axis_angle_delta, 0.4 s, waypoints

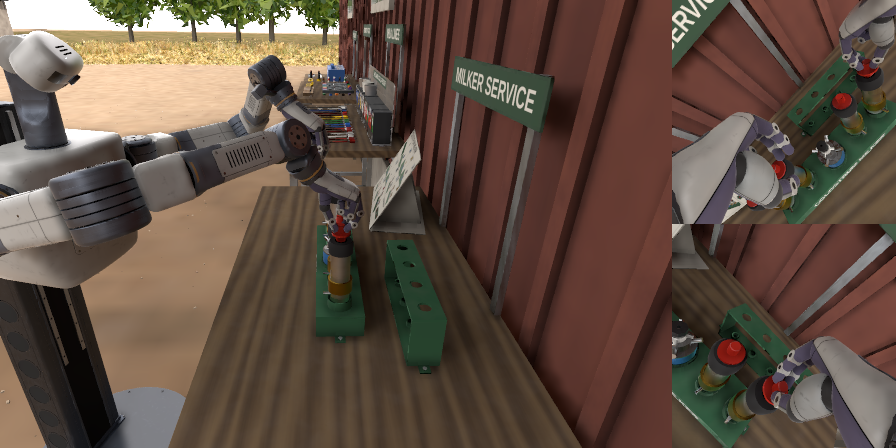R 633 98 260, 2 4 -100, 87 50 4, 8, tips 15 37 124, 24 59 125, 7 60 125, -10 43 56, -22 41 51. L 504 305 337, 0 0 -100, -100 0 0, 25, tips 15 -26 124, 24 -66 125, 7 -67 125, -10 -40 66, -21 -39 60. Base. Camera 797 -680 641, -20 88 -43, 97 22 1

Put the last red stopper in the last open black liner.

right position: 0.0 0.0 -0.5; rotation: -0.66 0.65 0.38 0.1; gripper: 0.0; thumb: 0.0 1.1 -0.4; index: -0.1 -0.7 -0.2; middle: 0.0 -0.6 -0.2; ring: 0.0 0.0 0.0; little: 0.1 -0.1 0.1
left gripper: 2.5; thumb: 0.0 0.0 0.0; index: 0.0 0.0 0.0; middle: 0.0 0.0 0.0; ring: 0.0 0.0 0.0; little: 0.0 0.0 0.0
